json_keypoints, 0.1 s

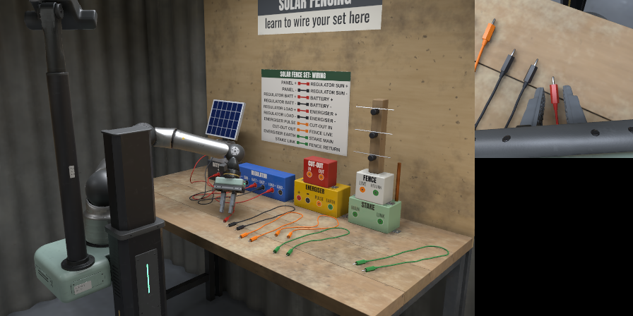R -24 -444 43, -24 44 -87, 88 47 0, 25. Base. Camera -1193 587 630, 71 -66 -24, -68 -73 -1
{"arm": {"points": [4.6, -496.1, 146.9, -43.3, -453.9, 42.9, -4.0, -433.1, 42.8]}, "base": [0.0, 0.0, 0.000]}

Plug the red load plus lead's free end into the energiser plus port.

{"arm": {"points": [5.0, -495.6, 125.0, -43.1, -454.1, 20.9, -4.1, -432.8, 20.8]}}
